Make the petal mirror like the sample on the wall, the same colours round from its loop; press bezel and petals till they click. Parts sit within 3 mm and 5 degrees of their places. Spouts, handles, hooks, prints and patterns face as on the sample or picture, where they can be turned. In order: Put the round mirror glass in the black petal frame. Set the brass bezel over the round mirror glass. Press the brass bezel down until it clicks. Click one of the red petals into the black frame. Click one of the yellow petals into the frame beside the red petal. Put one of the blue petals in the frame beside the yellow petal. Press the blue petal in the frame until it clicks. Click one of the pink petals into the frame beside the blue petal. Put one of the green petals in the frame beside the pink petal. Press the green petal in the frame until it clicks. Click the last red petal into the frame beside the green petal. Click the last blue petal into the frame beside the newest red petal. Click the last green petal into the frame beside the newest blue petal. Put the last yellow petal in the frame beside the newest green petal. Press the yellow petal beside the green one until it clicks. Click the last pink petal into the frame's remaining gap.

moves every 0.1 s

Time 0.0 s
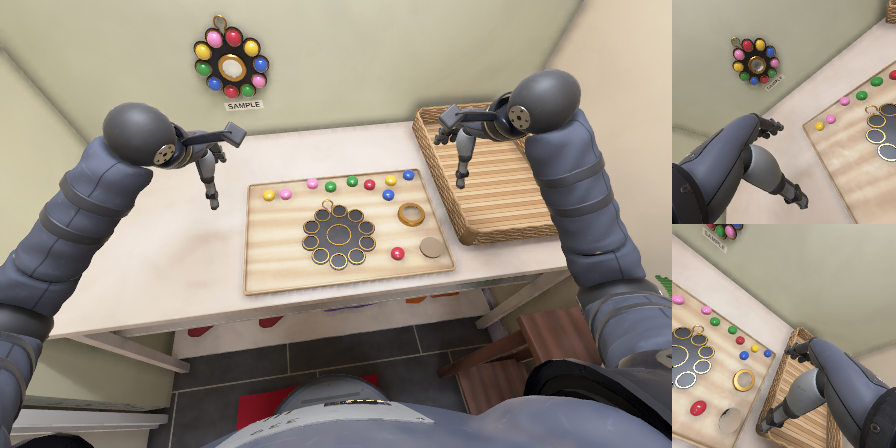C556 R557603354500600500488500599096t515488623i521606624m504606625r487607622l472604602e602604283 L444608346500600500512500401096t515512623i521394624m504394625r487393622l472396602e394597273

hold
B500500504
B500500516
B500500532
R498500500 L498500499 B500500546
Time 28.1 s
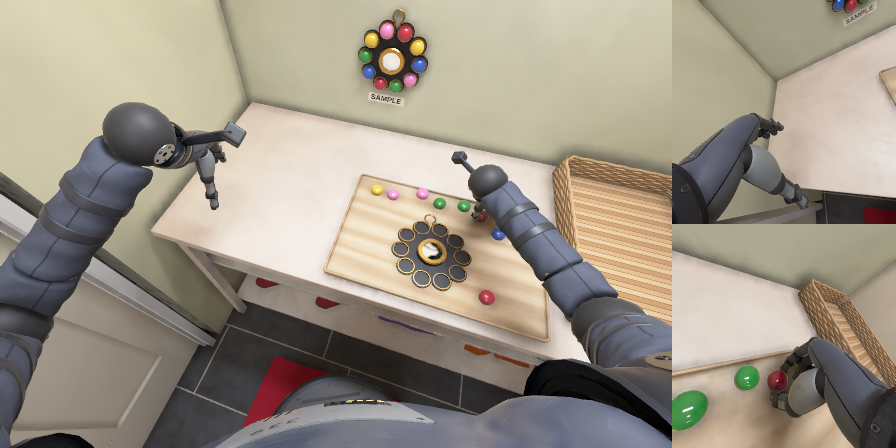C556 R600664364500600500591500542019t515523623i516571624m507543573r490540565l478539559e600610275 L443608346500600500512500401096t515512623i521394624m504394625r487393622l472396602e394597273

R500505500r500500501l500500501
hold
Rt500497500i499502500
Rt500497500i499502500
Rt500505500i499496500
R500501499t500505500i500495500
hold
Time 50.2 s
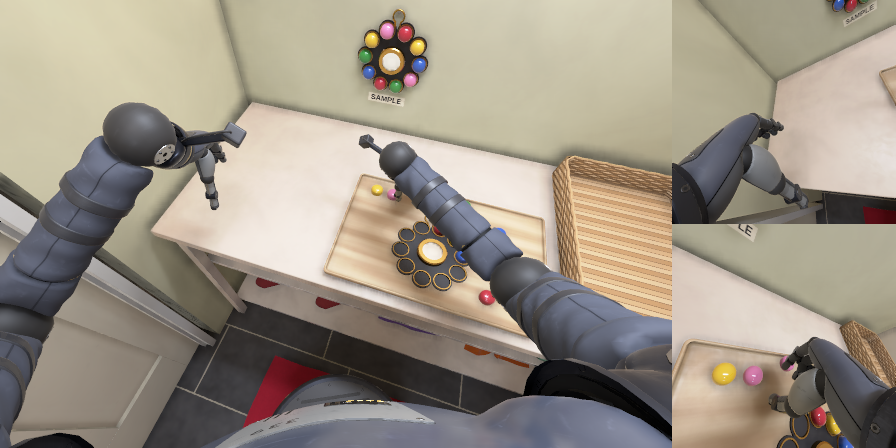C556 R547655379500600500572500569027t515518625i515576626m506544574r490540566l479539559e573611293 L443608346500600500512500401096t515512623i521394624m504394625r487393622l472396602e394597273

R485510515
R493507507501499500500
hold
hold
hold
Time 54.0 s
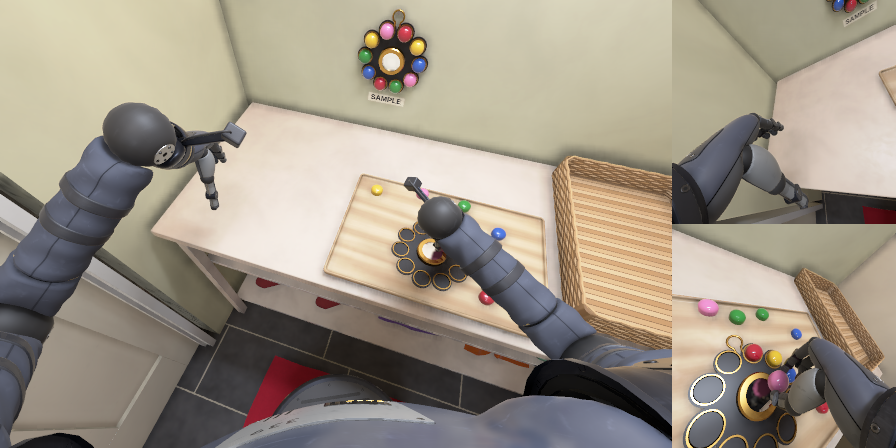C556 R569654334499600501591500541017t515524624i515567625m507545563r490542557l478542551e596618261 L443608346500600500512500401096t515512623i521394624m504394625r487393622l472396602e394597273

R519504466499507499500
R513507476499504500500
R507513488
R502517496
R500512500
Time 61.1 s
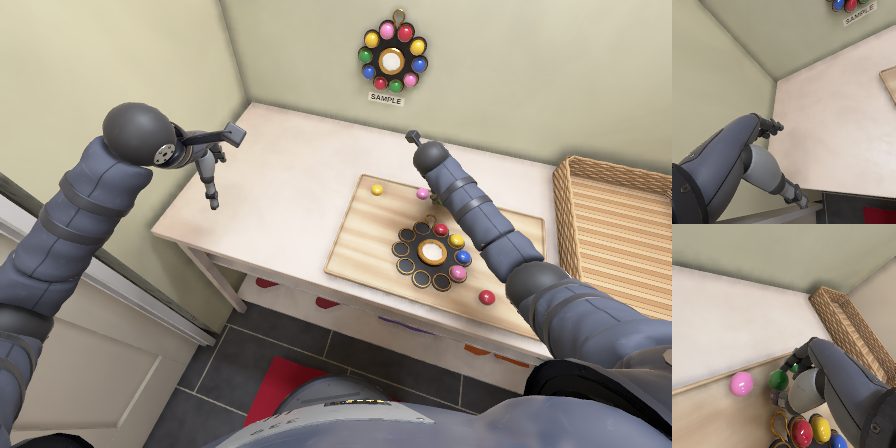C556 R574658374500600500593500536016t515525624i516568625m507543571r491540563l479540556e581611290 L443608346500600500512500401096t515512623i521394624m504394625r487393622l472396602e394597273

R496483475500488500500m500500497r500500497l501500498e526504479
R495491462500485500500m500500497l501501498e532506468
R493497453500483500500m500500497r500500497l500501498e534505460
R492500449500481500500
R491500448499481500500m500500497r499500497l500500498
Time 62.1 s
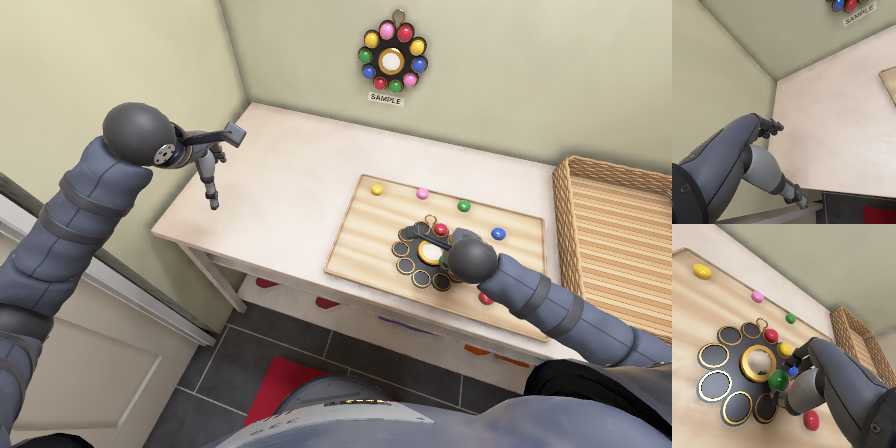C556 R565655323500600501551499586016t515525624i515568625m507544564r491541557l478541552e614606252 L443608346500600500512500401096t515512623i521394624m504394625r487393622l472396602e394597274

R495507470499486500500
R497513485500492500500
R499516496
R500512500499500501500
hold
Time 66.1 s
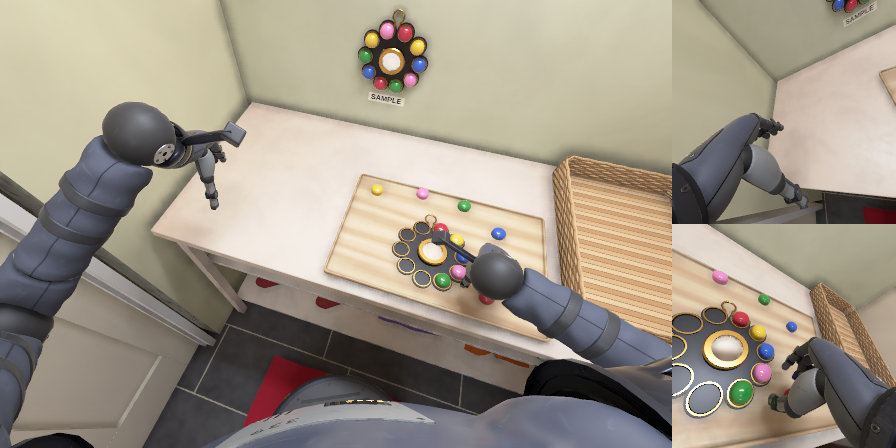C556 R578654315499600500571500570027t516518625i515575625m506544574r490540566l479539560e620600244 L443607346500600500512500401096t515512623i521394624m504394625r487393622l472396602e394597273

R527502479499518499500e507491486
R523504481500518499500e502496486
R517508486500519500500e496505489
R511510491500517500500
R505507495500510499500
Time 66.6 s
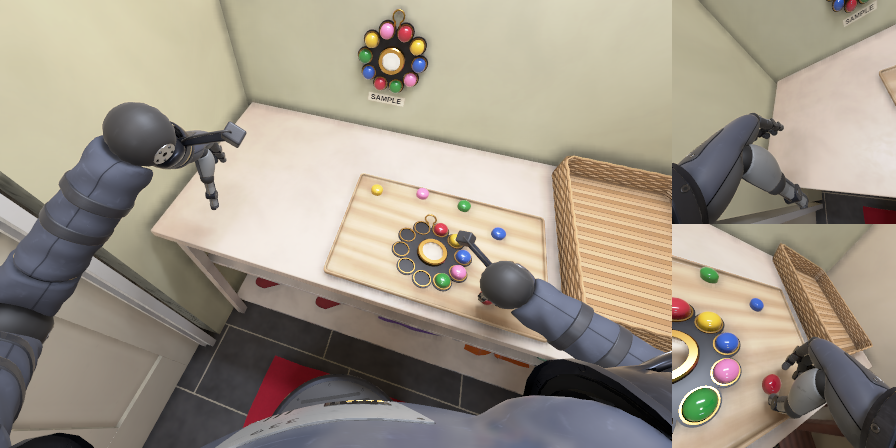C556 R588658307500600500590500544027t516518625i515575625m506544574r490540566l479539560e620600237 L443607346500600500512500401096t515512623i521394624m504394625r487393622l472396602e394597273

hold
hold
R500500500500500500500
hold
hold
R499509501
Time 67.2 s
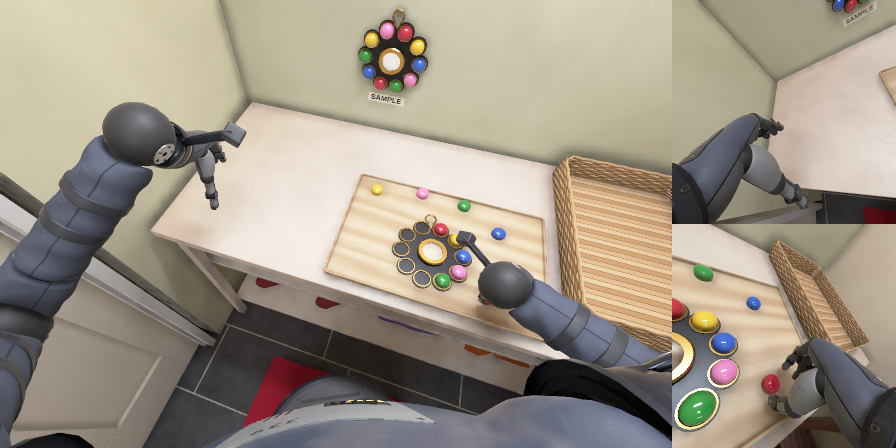C556 R588658307500600500590499543027t516518625i515575625m506544574r490540566l479539560e619601237 L443607346500600500512500401096t515512623i521394624m504394625r487393622l472396602e394597273

R499517501
R499516500
R499510499
R500504500
hold
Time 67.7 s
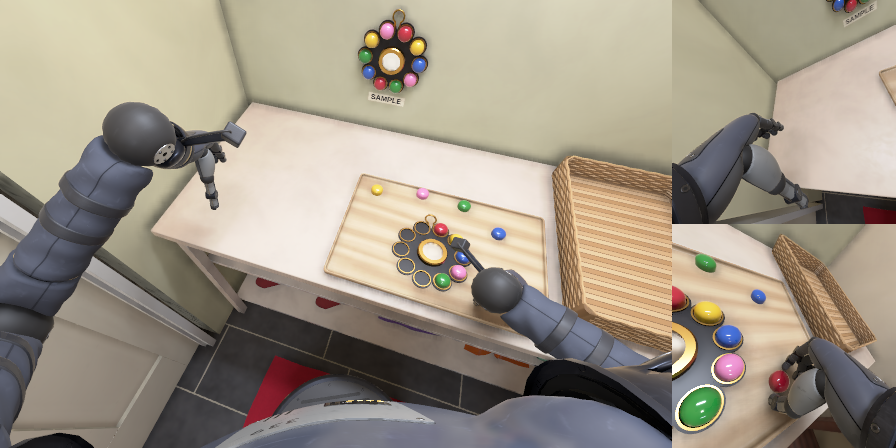C556 R588664307500600501590499543027t515518625i515575625m506544574r490540566l479539560e617603236 L443607346500600500512500401096t515512623i521394624m504394625r487393622l472396602e394597274

hold
Rt500505500i501496500
Ri501495500
Rt500506500i500495500
Rt500506500i500496500
Ri500496500
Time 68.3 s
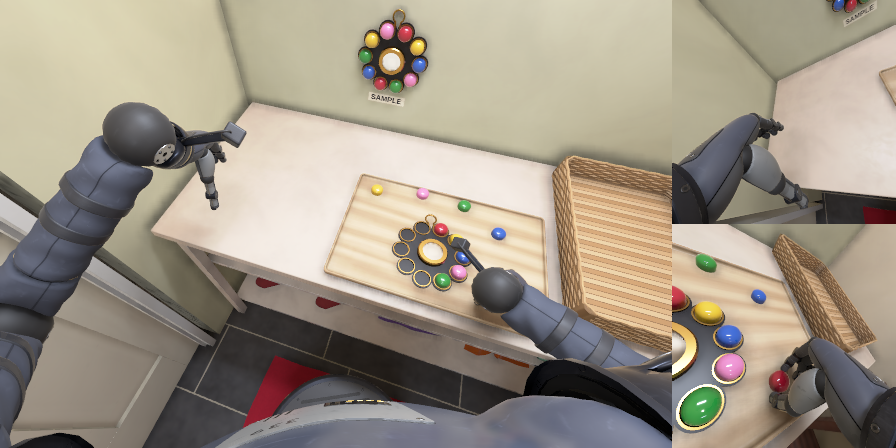C556 R588664307500600500590500543021t515521625i515570625m506544574r490540566l479539560e618603236 L443608346500600500512500401096t515512623i521394624m504394625r487393622l472396602e394597274

Rt500506500i500495500
R501500500t500507499i500498500
R501496499i500497499m500500499
R501488499t501509498i501492498m500500497r500500498l500500498
R498480501t501511497i502487496r500500497
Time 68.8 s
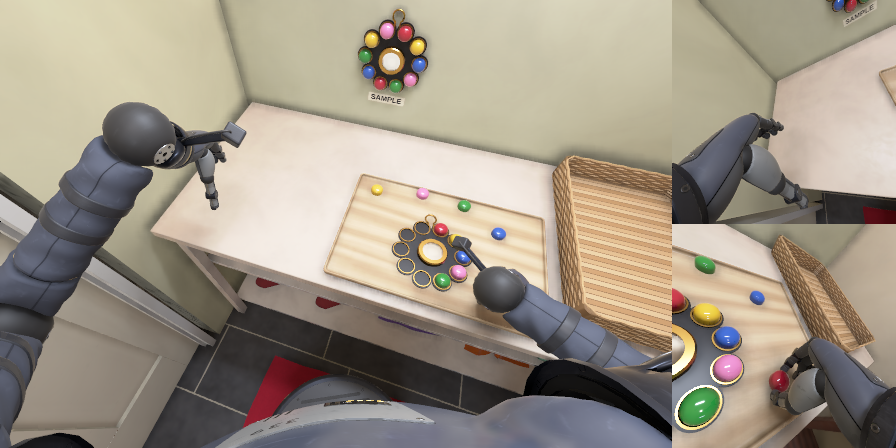C556 R588661307500600500590500543017t515524625i515569625m507544573r490540565l479539559e618602236 L443608346500600500512500401096t515512623i521394624m504394625r487393622l472396602e394597273

R487479504500497500500m500500497r500500497l501500497e500500511
R475483508499493500500t501512497m500500497r500500497
R463490514500489500500m500500497r500500497l501501498
R453496517500486500500t501513497i501489498m500500497r500500497l500500498
R448499518500485500500
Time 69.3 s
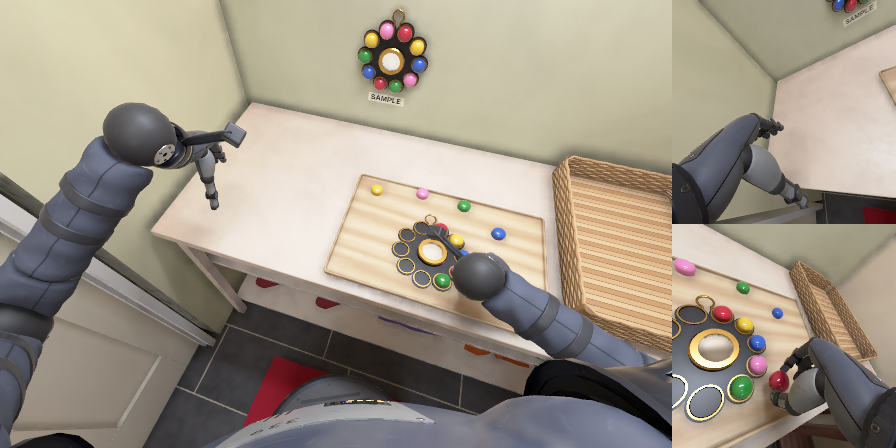C556 R572654313500600500583500556017t515524624i516568625m507544568r490540561l479540555e612609245 L443608346500600500512500401096t515512623i521394624m504394625r487393622l472396602e394597273

R449500517500485500500m500500497r500501497l500500498e473521526
R459503514500488501500e478515522
R470506510500492501500i501488497m500500497r500501498l500501498e482510514
R484513505500496501500
R495516501m500501498r500501498l500501498
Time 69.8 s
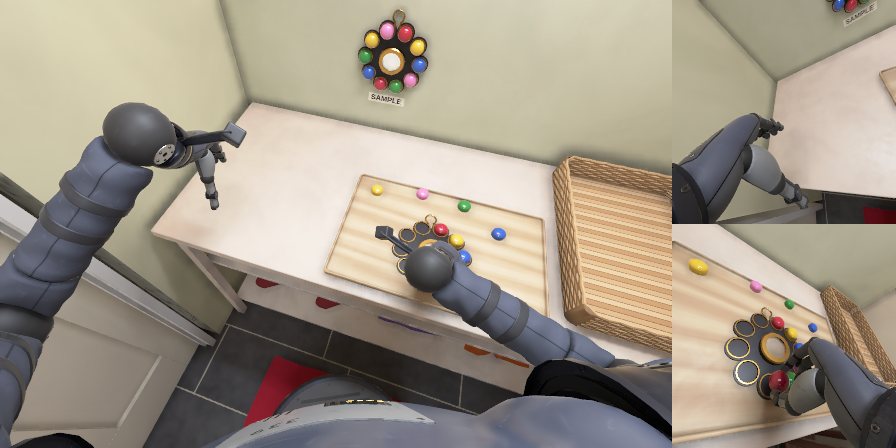C556 R553657320500600500571500571017t515524624i515568625m507544564r490541558l478541553e600617254 L444608346500600500512500401096t515512623i521394624m504394625r487393622l472396602e394597273

R500512499
R501504499500500500500
Rr499502499l500501499
hold
hold
R499502500
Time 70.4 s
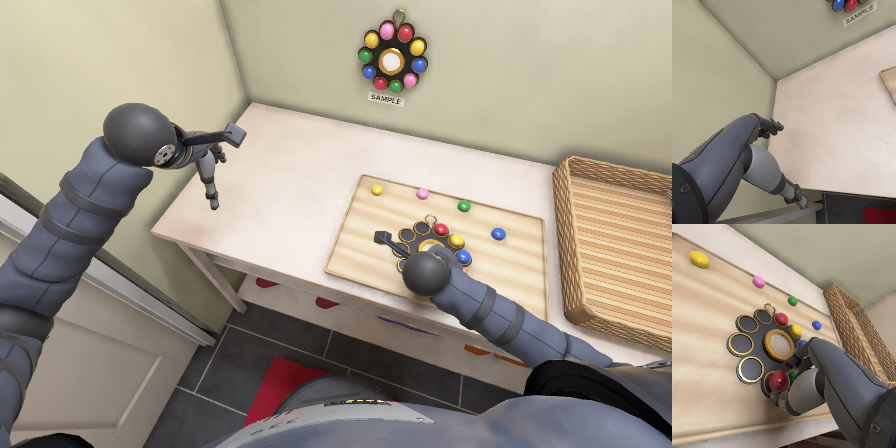C556 R553660319500600500571500571017t515524624i515568625m507545563r490543556l478542551e600617254 L443608346500600500512500401096t515512623i521394624m504394625r487393622l472396602e394597273

R499504500
R499506500
R500506500
hold
hold
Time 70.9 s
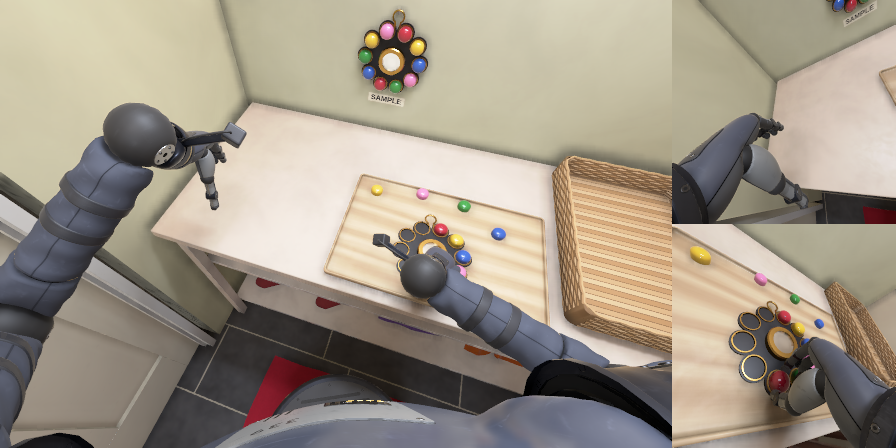C556 R552663319500600500571500571017t515524624i515568625m507545563r490543556l478542551e600618253 L443608346500600500512500401096t515512623i521394624m504394625r487393622l472396602e394597273

Rt501509498i502491498
Rt500503500i500497500
R500499500t500499500i500501500
R500497500t500498500i500502500
R500488500t500497500i500503500
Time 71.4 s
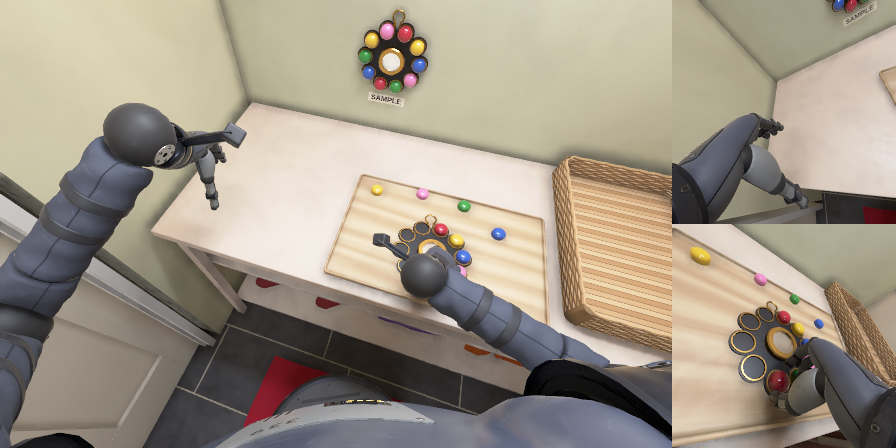C556 R552662319500600500571500571020t515522624i515570626m507545563r490543556l478542551e600618253 L443608346500600500512500401096t515512623i521394624m504394625r487393622l472396602e394597273

R502481501501500499500t500496500i500504500
R510486509504500497500t500496500i500505500m500499505r500498504l501498503
R517496516506500494500m500498507r500499504l501497505
R513508512504500495500m500499507r500498507l501498506e506496504
R505516504m500500506r500499504
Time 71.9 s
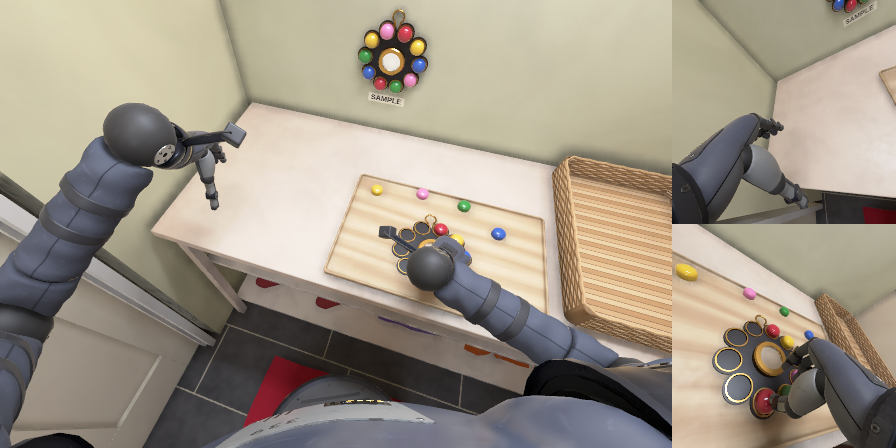C556 R558658325506600506570491571027t514517624i515575626m507543570r490541560l478539555e602616255 L443608346500600500512500401096t515512623i521394624m504394625r487393622l472396602e394597273

R501515499r500500503l500500504
Rt503502501r500500502l500500502
Rr500500502
Rt503500501r500500502l501500501
R502512500500500499500t504500501m500500501
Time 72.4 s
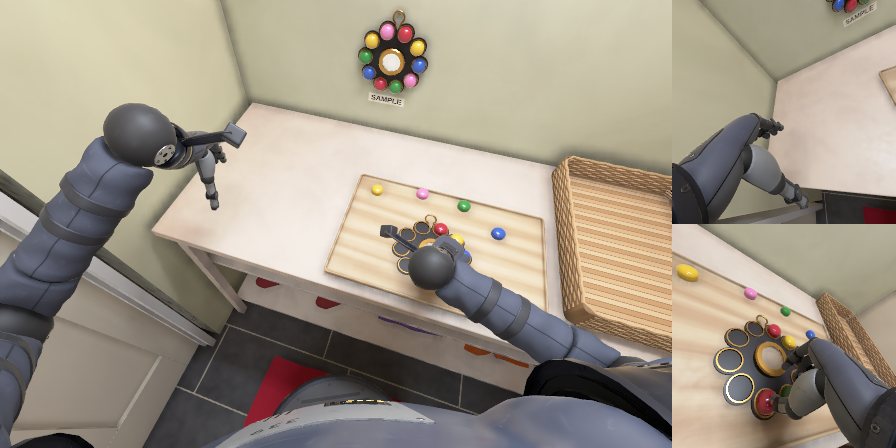C556 R558658325505600506570492571026t513518624i515575626m507543573r490541564l478539559e603616256 L444608346500600500512500401096t515512623i521394624m504394625r487393622l472396602e394598274

R502503500497500501500r500499501
R504494502494500504500t504500501
R511489507
R519488510t499500500
R529493514500500500500
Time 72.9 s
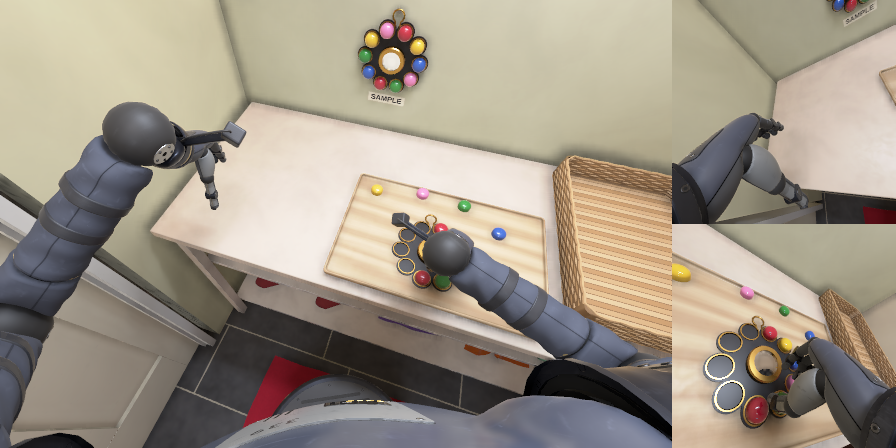C556 R562655327500600500570500571026t517518625i515575626m507543574r490540566l479539559e606613256 L443607346500600500512500401096t515512623i521394624m504394625r487393622l472396602e394597273

R539498519e523479501
R545500523e525476501
R548500525
R548500524
R547500523
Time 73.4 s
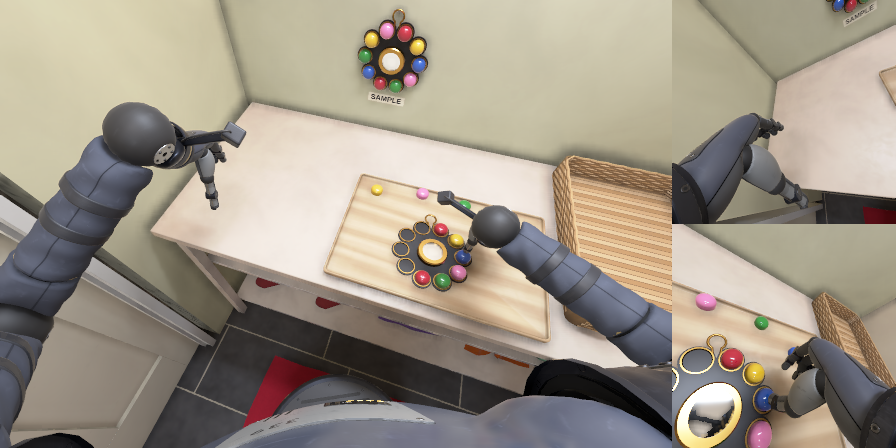C556 R586654339500600500570501571026t516518625i515575626m507543574r490540566l479539559e618601256 L443608346500600500512500401096t515512623i521394624m504394625r487393622l472396602e394597273

R545501523
R542504522
R534508517e505491504
R524510512
R512506506
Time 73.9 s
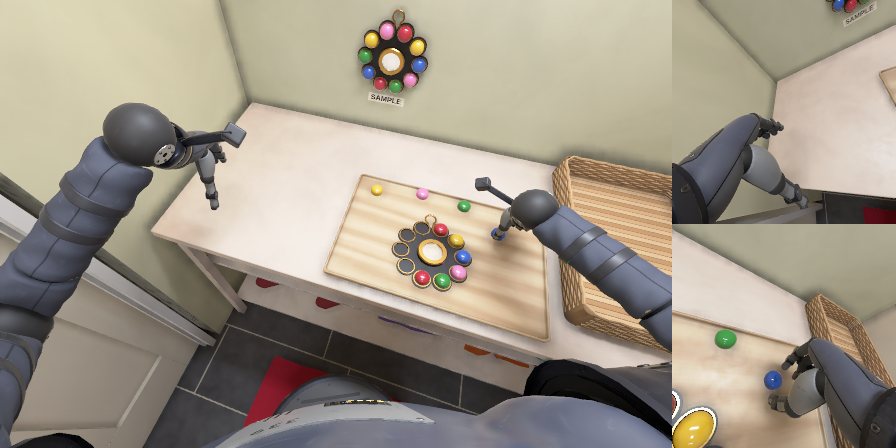C556 R607658349500600500570501571026t516518625i515575626m507543574r490540566l479539559e622596258 L443608346500600500512500401096t515512623i521394624m504394625r487393622l472396602e394597273

hold
hold
hold
hold
R500510500
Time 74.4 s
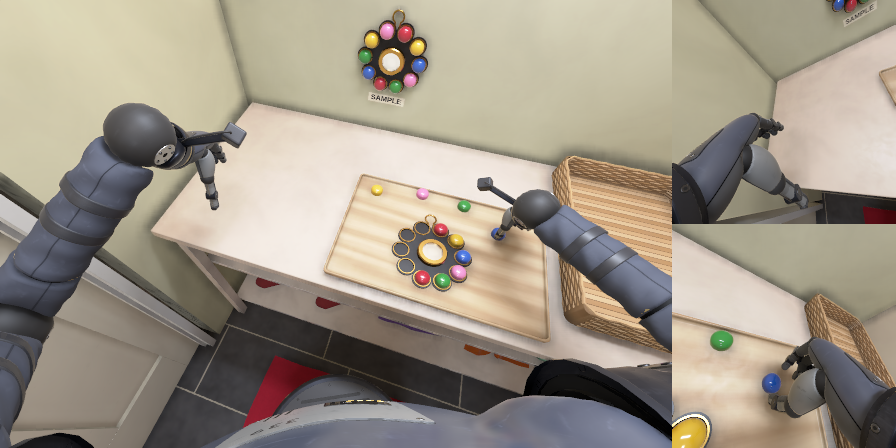C556 R608658350500600500570500571026t516518625i515575626m507543574r490540566l479539559e622596258 L443608346500600500512500401096t515512623i521394624m504394625r487393622l472396602e394597273

R501518500
R500516500
R500509500
R500504500
hold
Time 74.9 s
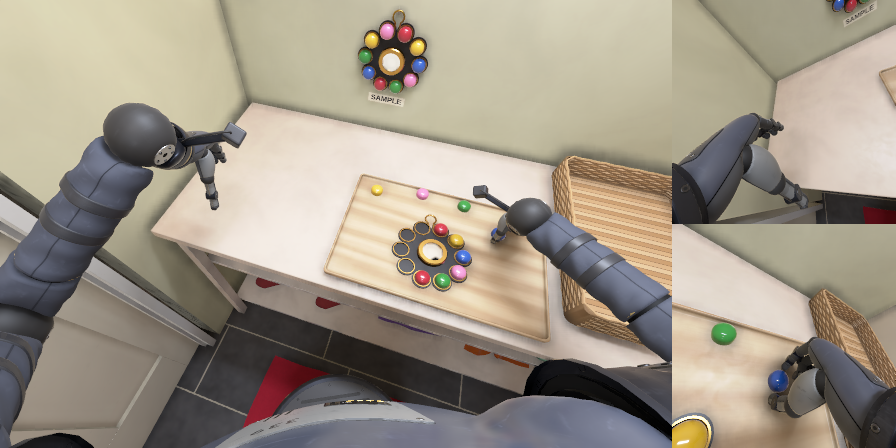C556 R608664350500600500570500571026t516518625i515575626m507543574r490540566l479539559e620599258 L443608346500600500512500401096t515512623i521394624m504394625r487393622l472396602e394597273

Rt499500500
R500502500
Rt499505500i500495500
R500501500
Rt500506500i501494500
Rt500506500i500494500
Rt500506500i500494500
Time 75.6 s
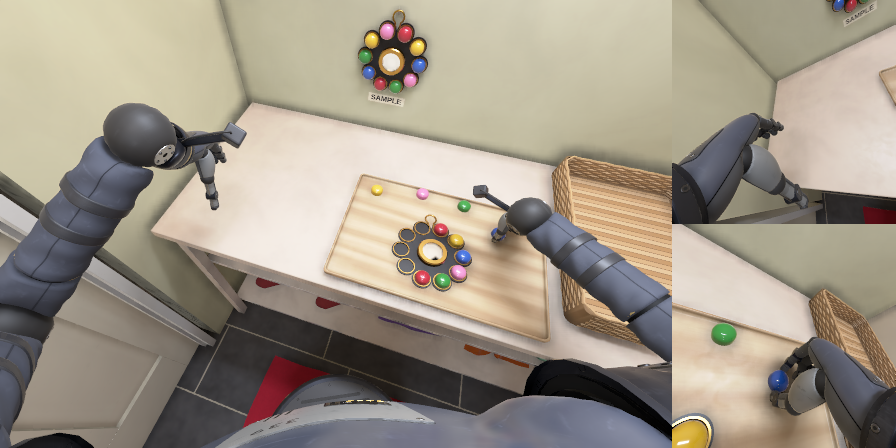C556 R608664350500600500570500571019t515523625i515570626m507543574r490540566l479539559e620599258 L443608346500600500512500401096t515512623i521394624m504394625r487393622l472396602e394597273

Rt500503500i500494500
Rt501505499i501495499
R500500499t501509497i501491497m500500497r500501498l500500498
R500497499t501513496i502488496r500500497
R500488500m500500497r500500497l501500497
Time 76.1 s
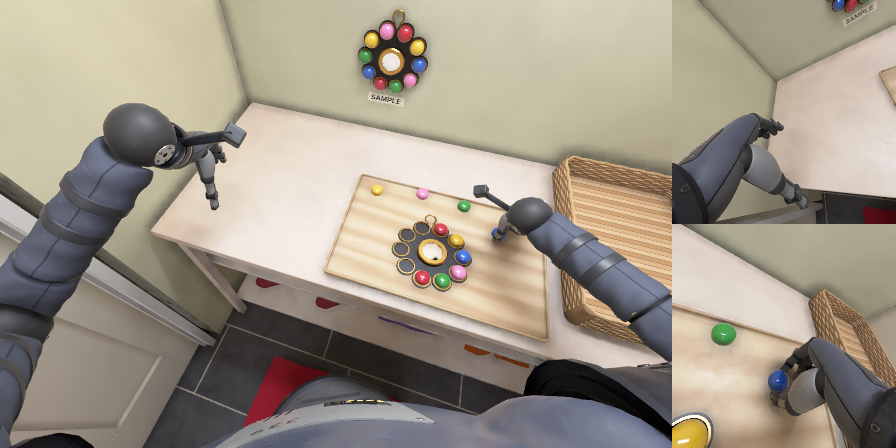C556 R608663350500600500570500571016t515524624i515568625m507544572r490540563l479539558e620598258 L443608346500600500512500401096t515512623i521394624m504394625r487393622l472396602e394597273

R498479500m500500497r500500497
R490479496t500512498m500500497r500500497l501501498
R480483492m500500497r500500497l500500498
R468490489m500500497r500500497l500500498
R459496486e491512503
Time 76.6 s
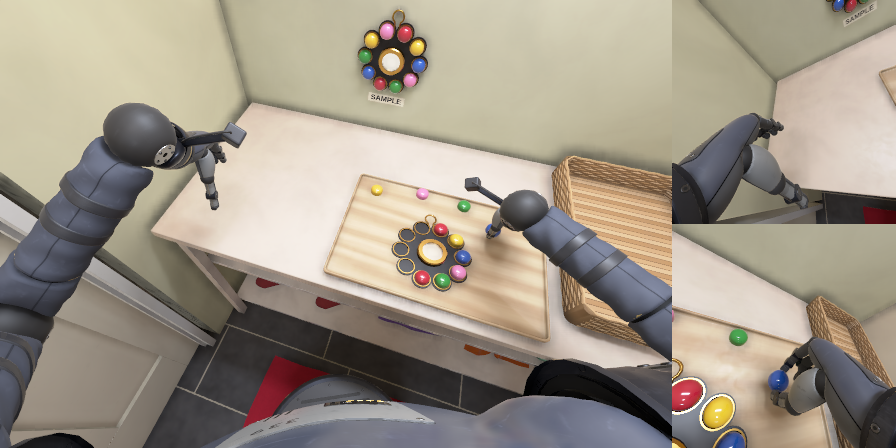C556 R597654346500600500570500571016t515525624i515568625m507544567r490540559l479540554e620598258 L443608346500600500512500401096t515512623i521394624m504394625r487393622l472396602e394597273

R453499484t501512497i501488497m500500497r500501497l500501498e487516504
R450500483e482520504
R450500482m500500497l500501498
R450500482
R450500482m500501498r500501499l500501499
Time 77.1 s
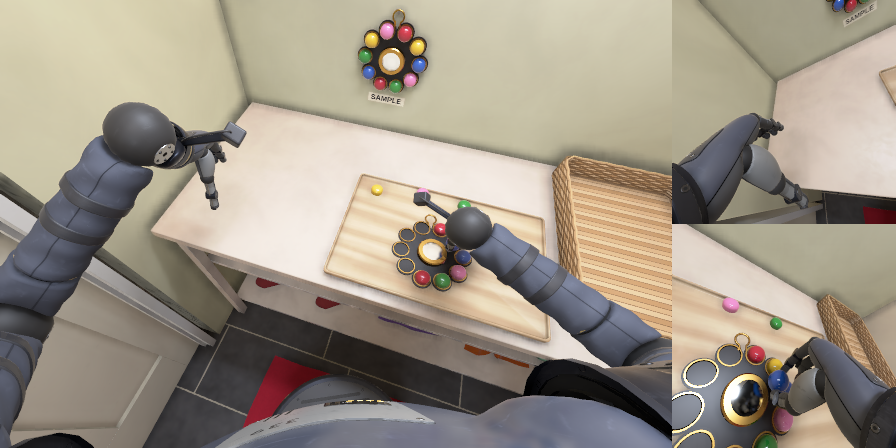C556 R570654336500600500570500571016t515525624i515568625m507544563r490541557l478541552e610608260 L443608346500600500512500401096t515512623i521394624m504394625r487393622l472396602e394597273

R450500482
R452500483e470519508
R456501485r499502499e471516508
R465503488e475514505
R475507491e482510502
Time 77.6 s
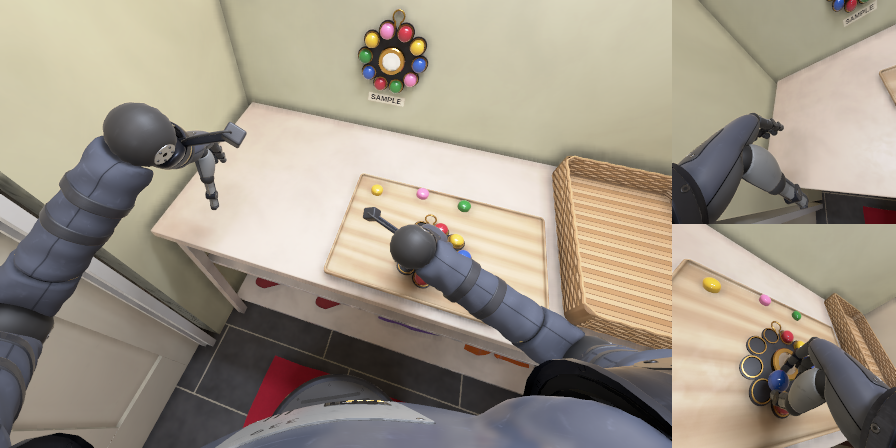C556 R547655328500600500570500571017t515525624i515568625m507545562r490543556l478542551e594619263 L443608346500600500512500401096t515512623i521394624m504394625r487393622l472396602e394597273

R487513495
R496516498
R500512499
hold
hold
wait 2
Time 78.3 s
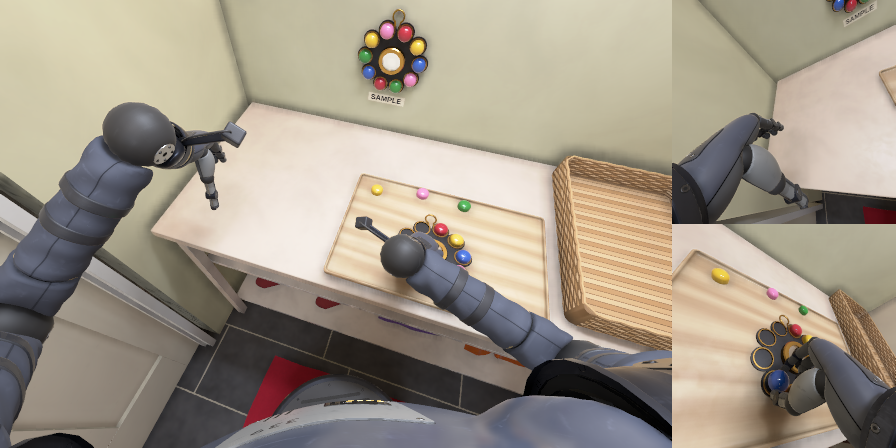C556 R544660328500600500570500571017t515525624i515568625m507545562r489543556l478542551e592620262 L443608346500600500512500401096t515512623i521394624m504394625r487393622l472396602e394597273

R500502500
R500504500
R500505500
R500505500
R500504500
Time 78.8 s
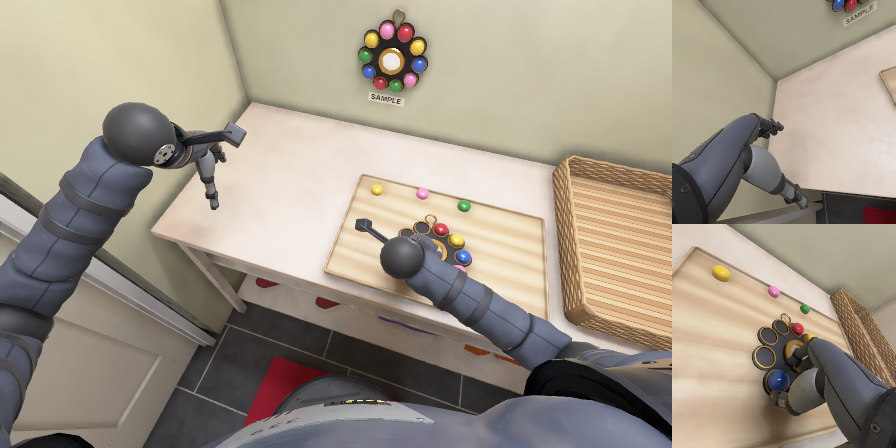C556 R544662328500600500570500571017t515525624i515568625m507545562r489543556l478542551e591621261 L443608346500600500512500401096t515512623i521394624m504394625r487393622l472396602e394597273

hold
hold
R500500500t500509498i502491498
R500499500t500503500i501497500
R500498500t500499500i500501500
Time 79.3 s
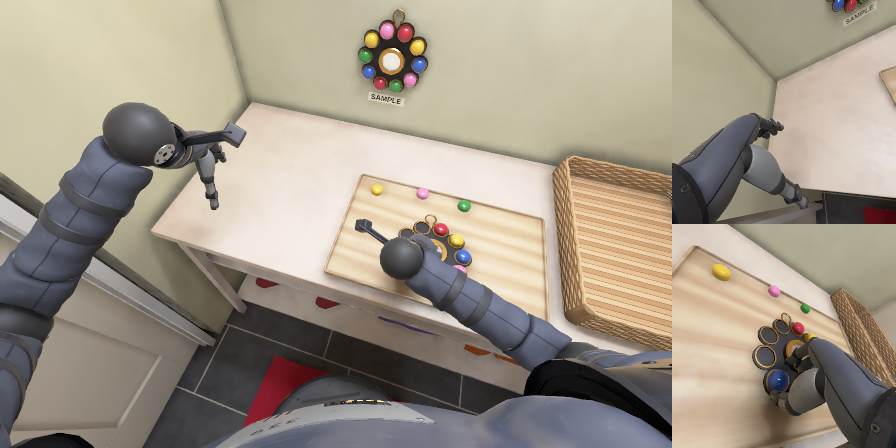C556 R544663328500600500570500571018t515524625i515569625m507545562r489543556l478542551e591621261 L443608346500600500512500401096t515512623i521394624m504394625r487393622l472396602e394597273

R500496500t500498500i499502500
R500488500t500497500i499503500
R502481502501500499500t500496500i500504500
R510486510504500496500t500496500i500504500m500499505r500498504l501498502
R517497517506500494500m500498507l500499503
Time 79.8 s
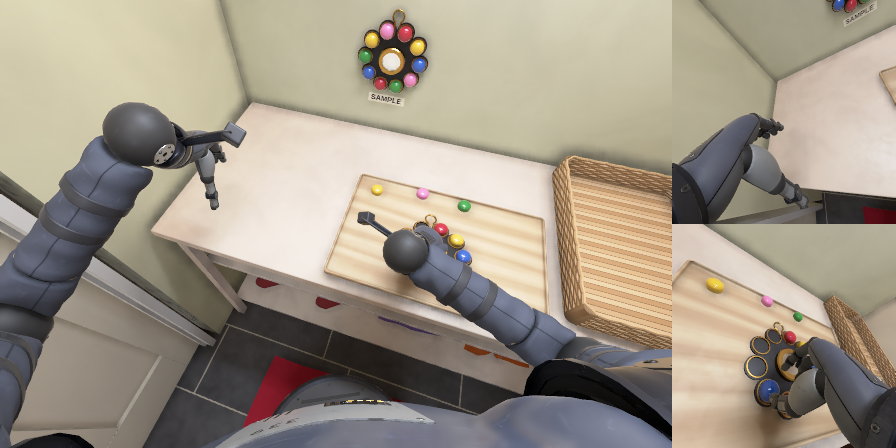C556 R548657331504600504570494571025t515519624i514574625m507544565r490542558l478541552e592620263 L443608346500600500512500401096t515512623i521394624m504394625r487393622l472396602e394597274

R512509512504500496500i500502500m499499509r500498507l501498506
R504515504m499500506r500500504e502499500
R501514499i501501500m500501504r500500502l500500503
R501514499t502500500r500500502l500500502
Rt502499501m500500502
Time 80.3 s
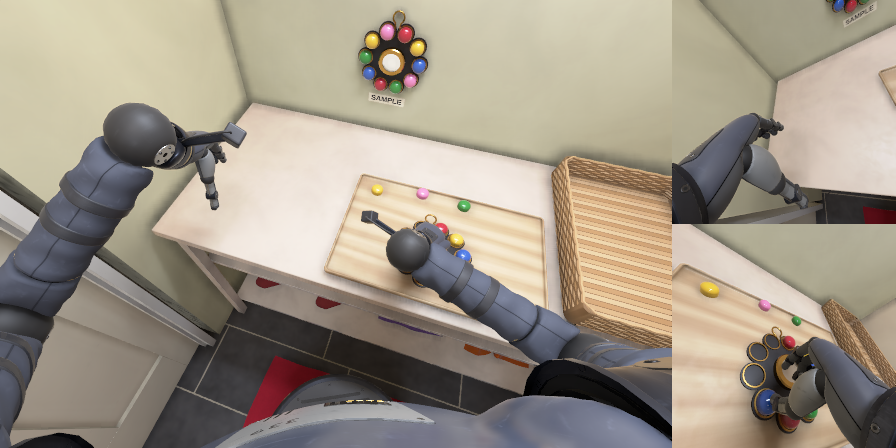C556 R550658334505600507570492571026t513519623i515576625m506544573r490541563l478539558e594619265 L444608347500600500512500401096t515512623i521394624m504394625r487393622l472396602e394598274

Rt503499501r500500502
R502511500r500500502l501500501
R502503500497500501500t504499502
R504493502494502504500t504499502r500499501
R510489510496509503500t503499501
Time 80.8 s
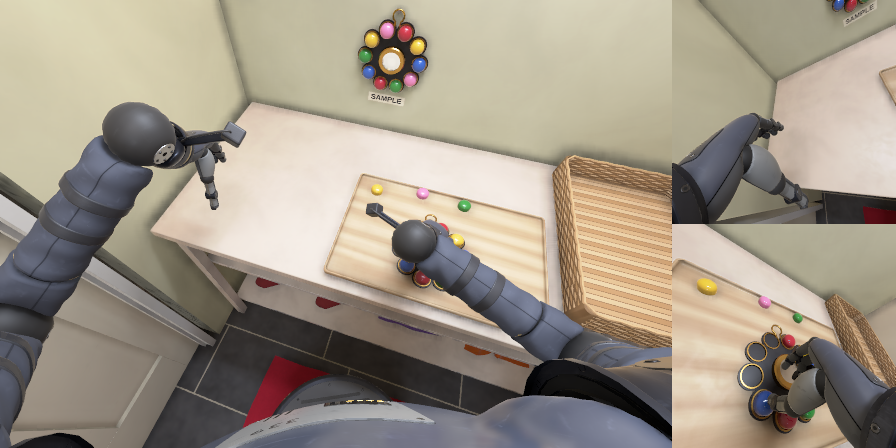C556 R550656334500600500572500569027t517517625i515576625m506543574r490540566l479539559e594618264 L443607346500600500512500401096t515512623i521394624m504394625r487393622l472396602e394597273

R517489517499515501500t499500500
R526494524500518500500t498501499
R533497531501519500500e495495518
R536500535500519500500e496493521
R537500536500519500500
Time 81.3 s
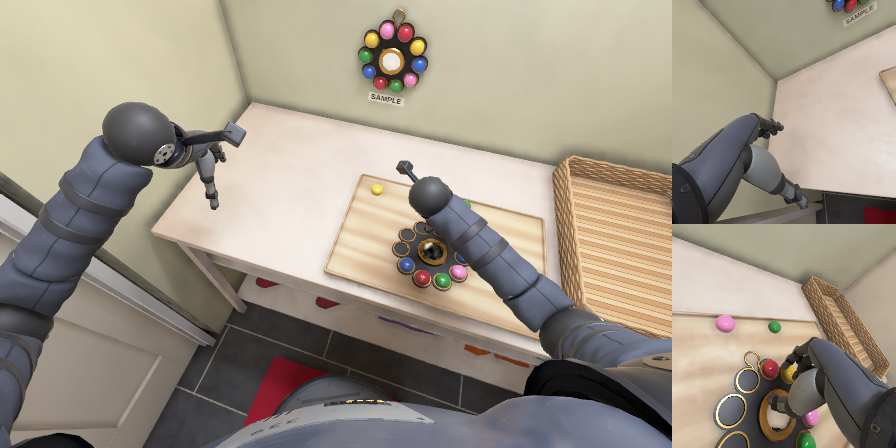C556 R567654349500600499592501540026t515518624i515576625m506543574r490540566l479539559e591617273 L443607346500600500512500401096t515512623i521394624m504394625r487393622l472396602e394597273

R536500535501519499500
R536499534501518499500
R536501535500518500500
R535504534500519500500
R529508529501519499500
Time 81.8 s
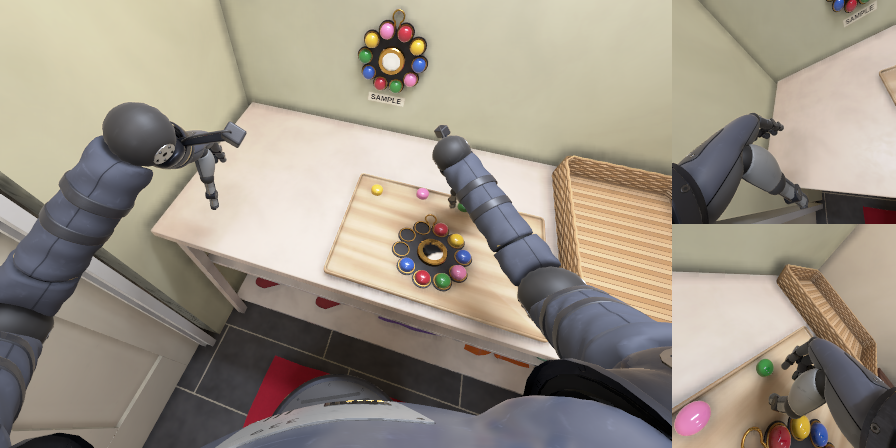C556 R587655368500600500600500505026t515518624i515576625m506543574r490540566l479539559e585611288 L443607346500600500512500401096t515512623i521394624m504394625r487393622l472396602e394597273

R521510521501518499500
R511506511501511500500
hold
hold
hold
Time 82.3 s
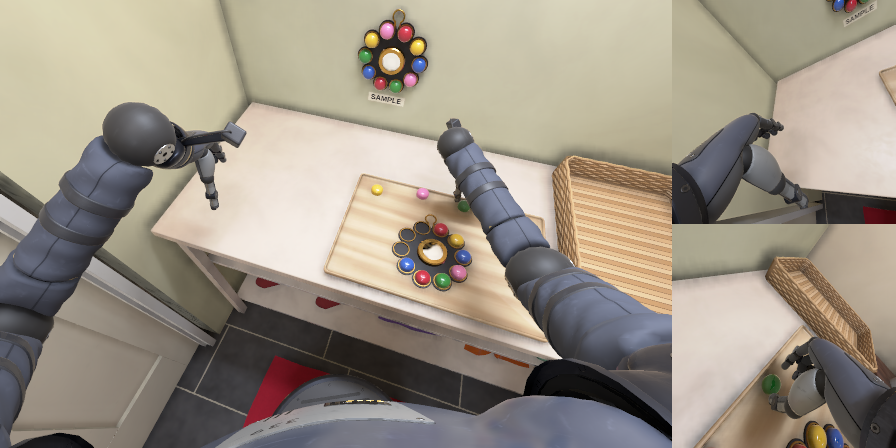C556 R591658373500600500600500491026t515518624i515576625m506543574r490540566l479539559e580608295 L443607346500600500512500401096t515512623i521394624m504394625r487393622l472396602e394597274

hold
hold
R499509500
R498517499
R498516499499500500500
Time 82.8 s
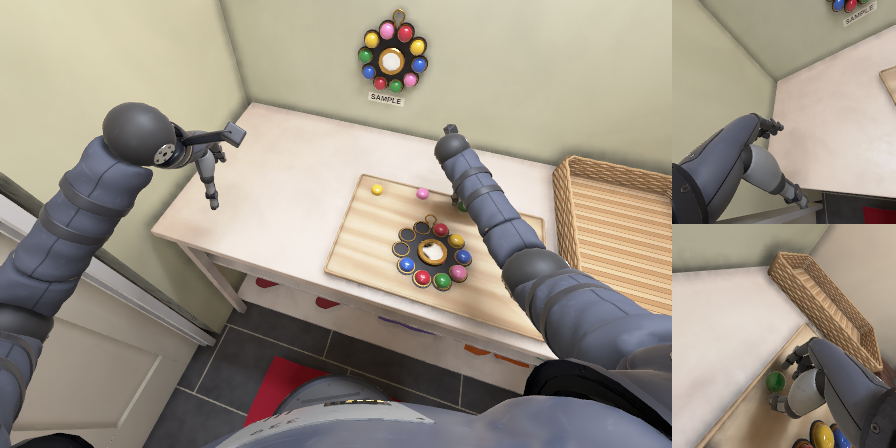C556 R590662372500600500600500491026t515518624i515576625m506543574r490540566l479539559e579609295 L443608346500600500512500401096t515512623i521394624m504394625r487393622l472396602e394597273

R500510500
hold
R500501500
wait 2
Rt500505500i500495500
R500500500
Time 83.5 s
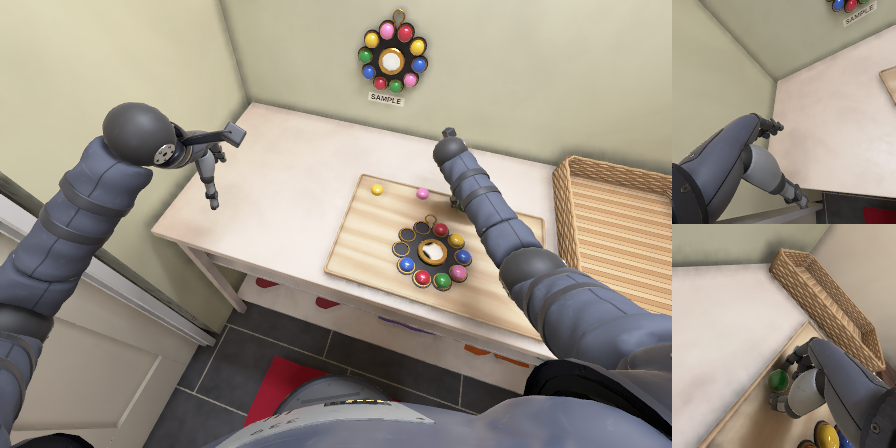C556 R591664372500600500600500491025t515519624i515575625m506543574r490540566l479539559e578609295 L443608346500600500512500401096t515512623i521394624m504394625r487393622l472396602e394597273

hold
R500501500t500504500i500495500
Rt500504500i500495500
Rt500504500i500495500
R499499500t500500499i500498500
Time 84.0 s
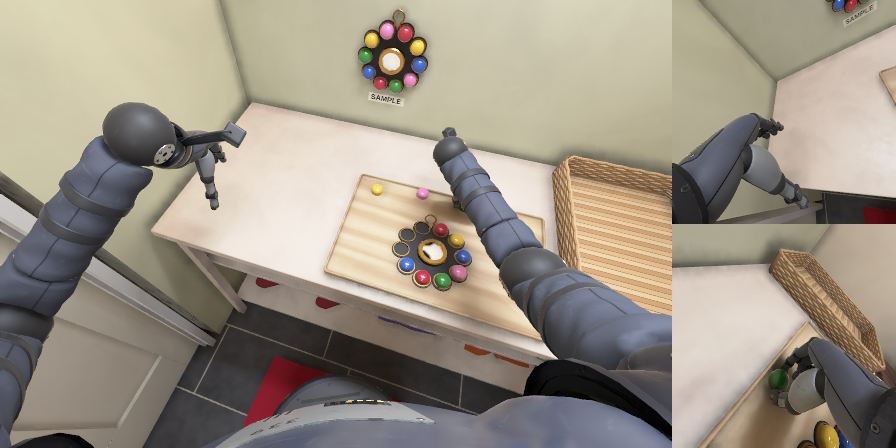C556 R591664373500600500600500491017t515525625i515571626m506543574r490540566l479539559e578609295 L443608346500600500512500401096t515512623i521394624m504394625r487393622l472396602e394597274

R499496500t500504499i500494499m500500499
R500487500t500509498i501490498m500500497r500500497l500500497
R499479498500499500500t501512498i502488497l501500497e509497499
R491479492500496500500i501489497m500500497r500500497
R480484485500492500500t501512497i501488497m500500497r500500497l501501498
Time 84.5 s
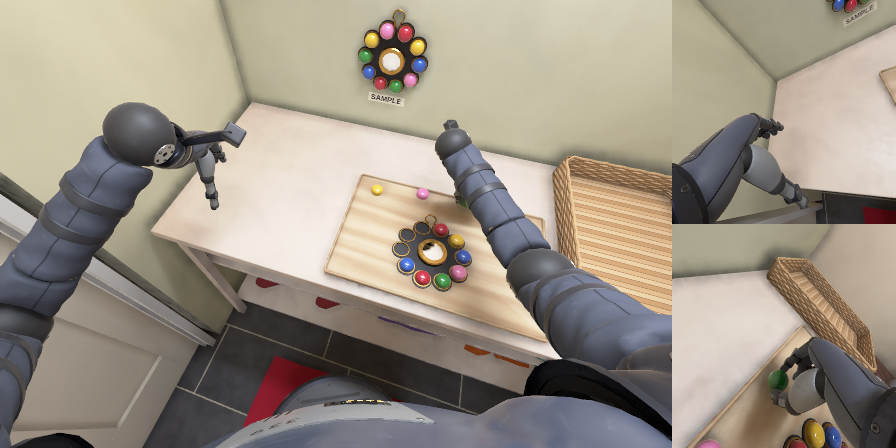C556 R590658372500600500600500493016t515525624i516569626m506543572r490540563l479539557e581609293 L443608346500600500512500401096t515512623i521394624m504394625r487393622l472396602e394597273

R469490478500487500500m500500497l501500498
R462496473500484500500m500500497r500500497l500500498
R459500471500482500500m500500497r500501497l500500498
R458500471500482500500e504511479
R458500470499483500500m500500497r500501497l500501498e503509482
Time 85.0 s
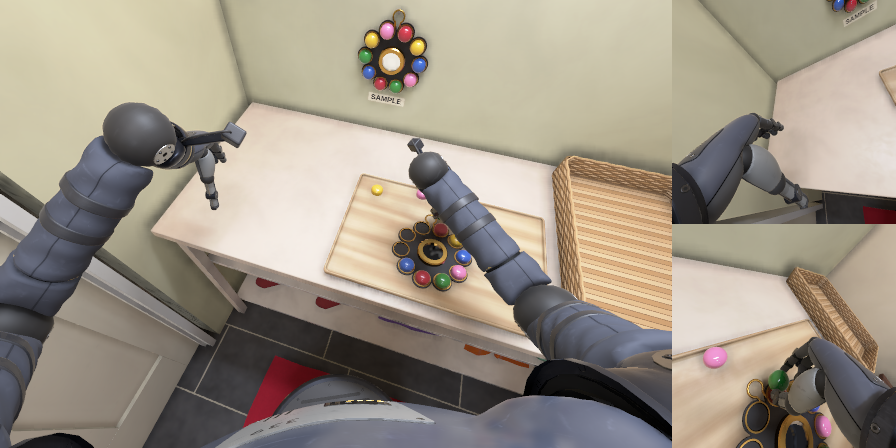C556 R568654357500600500597500524016t515525624i515568625m506543567r490541559l479540554e584616281 L443608346500600500512500401096t515512623i521394624m504394625r487393622l472396602e394597273

R458500470499483500500e501509484
R458500471500482500500e499508485
R460501472500483501500m500501498r500501499l500501499e498507487
R466503476500486501500
R475507483499489500500
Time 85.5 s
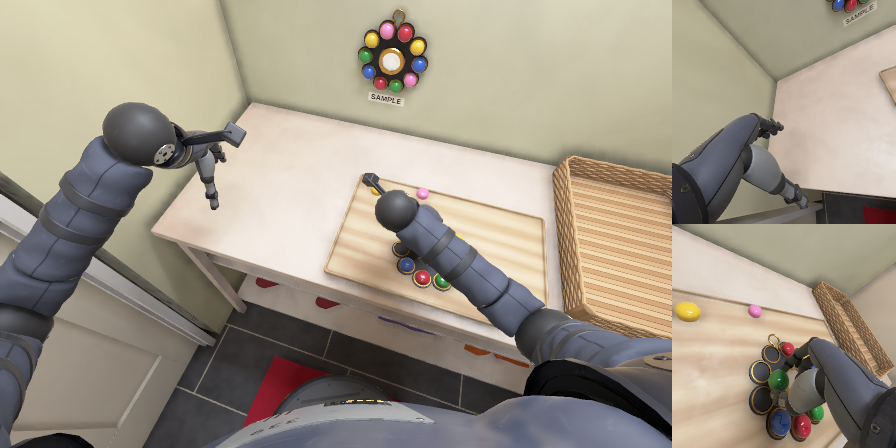C556 R546655342500600501585500553016t515525624i515568625m506544563r490542557l478541551e583620273 L443608346500600500512500401096t515512623i521394624m504394625r487393622l472396602e394597274

R487513491499494500500m500501499r500501499
R496516497
R500511500
R501504500
hold
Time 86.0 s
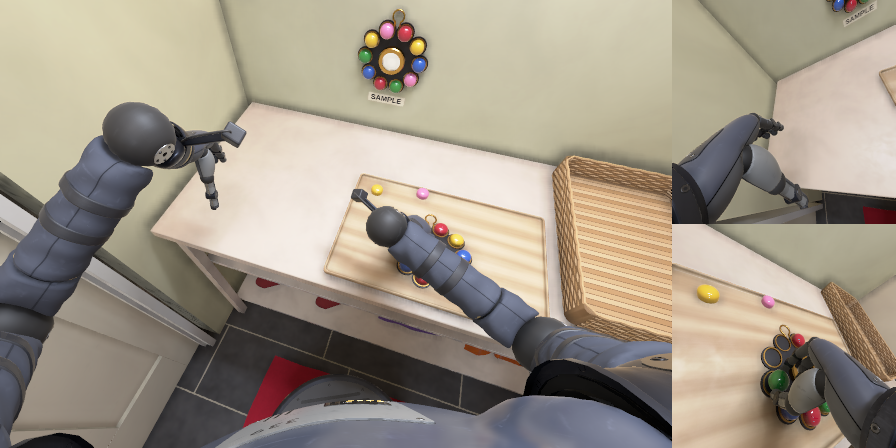C556 R543660339500600500582500558017t515525624i515568625m506545562r490542556l478541551e582622271 L443608346500600500512500401096t515512623i521394624m504394625r487393622l472396602e394597273

hold
hold
R499502500
R498504500
R499505500
R500505500
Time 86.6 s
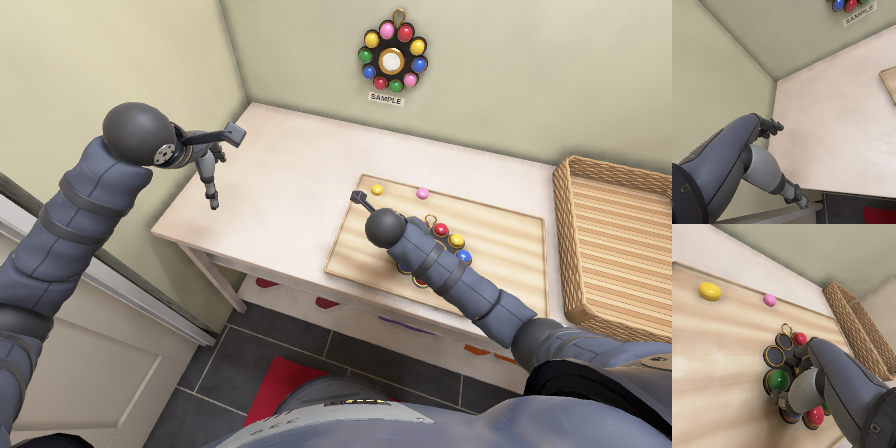C556 R543662339500600500582500558017t515525624i515568625m506545562r490542556l478541551e581622271 L443608346500600500512500401096t515512623i521394624m504394625r487393622l472396602e394597273

R500504499
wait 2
R500500500t501506499i501494499
Rt500499500i500499500
R500499500t500498500i500501500
R500497500t500497500i500503500
R500488500t500497500i500504500
